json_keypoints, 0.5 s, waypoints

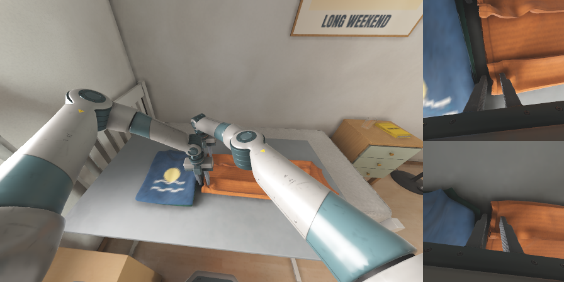R 725 87 23, 0 -14 -99, -1 -99 14, 30. L 555 86 24, 0 -14 -99, 0 -99 14, 31. Base. Camera 141 10 663, 76 7 -65, 9 -100 0
{"right": {"points": [725.9, 104.1, 141.9, 725.5, 112.0, 19.6, 725.2, 62.2, 26.7]}, "left": {"points": [554.6, 103.4, 142.9, 554.7, 61.1, 27.8, 554.8, 111.5, 20.5]}, "base": [0.0, 0.0, 0.000]}

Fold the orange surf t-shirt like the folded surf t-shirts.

{"right": {"points": [718.2, 92.1, 171.4, 723.2, 104.7, 49.2, 711.9, 53.3, 54.9]}, "left": {"points": [534.6, 103.3, 171.9, 539.8, 63.6, 55.6, 529.0, 115.6, 49.7]}, "base": [0.2, -0.5, 0.000]}
